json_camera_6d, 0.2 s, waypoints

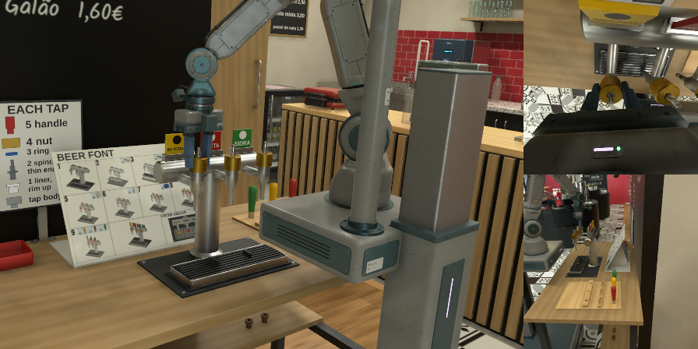R -150 -31 1268, -7 97 23, 67 -13 73, 39. Base. Camera 581, 6 -97 -24
{"arm": {"position": [-0.150, -0.031, 1.268], "rotation": [-0.737, -0.205, 0.645, 0.673, -0.128, 0.728], "gripper": 0.039}, "base": [0.000, 0.000, 0.000]}

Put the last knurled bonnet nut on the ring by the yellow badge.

{"arm": {"position": [-0.149, -0.028, 1.268], "rotation": [-0.301, -0.241, 0.923, 0.952, -0.012, 0.307], "gripper": 0.029}, "base": [0.000, 0.000, 0.000]}
